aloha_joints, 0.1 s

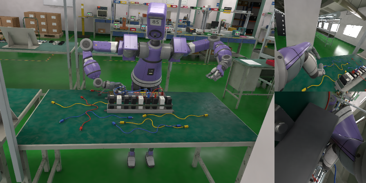R joints 72 99 -107 121 -11 57 -53, 211 -208 57, 59 78 -21, -81 59 -7, 1, tips 16 35 106, 18 57 108, 7 45 63, -10 43 56. L joints 68 111 -53 117 -7 36 148, 407 306 264, 4 -77 -64, -98 10 -18, 8, tips 18 -30 107, 18 -64 108, 6 -43 74, -10 -40 66. Torso joints 412. Base. Camera 1601 -325 692, -91 13 -40, 11 99 7
[1.182, 1.944, -0.927, 2.034, -0.121, 0.634, 2.586, 0.09, 0.018, -0.030, 0.107, 0.018, -0.064, 0.108, 0.006, -0.043, 0.074, -0.010, -0.040, 0.066, 1.257, 1.723, -1.861, 2.120, -0.186, 0.993, -0.923, 0.01, 0.016, 0.035, 0.106, 0.018, 0.057, 0.108, 0.007, 0.045, 0.063, -0.010, 0.043, 0.056, 0.412, 0.000, 0.000, 0.000]

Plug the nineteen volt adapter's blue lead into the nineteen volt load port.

[1.177, 1.943, -0.919, 2.035, -0.125, 0.631, 2.592, 0.09, 0.018, -0.029, 0.106, 0.018, -0.064, 0.108, 0.006, -0.044, 0.075, -0.010, -0.040, 0.066, 1.257, 1.712, -1.863, 2.096, -0.181, 0.998, -0.930, 0.00, 0.020, 0.052, 0.095, 0.023, 0.038, 0.095, 0.007, 0.045, 0.063, -0.010, 0.043, 0.056, 0.412, 0.000, 0.000, 0.000]
